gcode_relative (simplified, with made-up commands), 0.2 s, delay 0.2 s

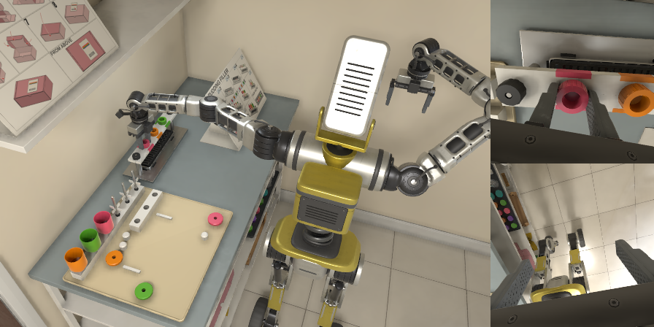R 366 -171 415, 0 0 -100, 0 -100 0, 110. L 143 767 120, 0 0 -100, 99 -12 0, 37. Base. Camera -914 -35 1250, 68 23 -70, 34 -94 2

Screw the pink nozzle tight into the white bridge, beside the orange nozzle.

T2 G91 G1 X0.1 Y0.0 Z-0.4 A0.0 B0.0 C-22.0 S26.7
